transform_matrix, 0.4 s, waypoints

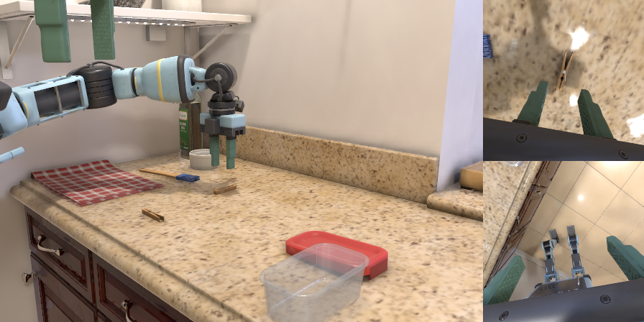R 424 -106 349, 0 0 -100, 0 -100 0, 110. L 501 555 77, 0 -1 -100, 77 -64 1, 41. Camera 591 -547 347, -4 97 -23, 100 4 0
right matrix: 1.000 0.001 0.000 0.424 0.001 -1.000 0.001 -0.106 0.000 -0.001 -1.000 0.349; gripper: 0.110
left matrix: 0.636 0.771 0.005 0.501 0.771 -0.636 -0.014 0.555 -0.008 0.013 -1.000 0.077; gripper: 0.041

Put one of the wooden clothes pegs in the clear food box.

left matrix: 0.653 0.757 0.003 0.506 0.757 -0.653 -0.014 0.559 -0.009 0.012 -1.000 0.017
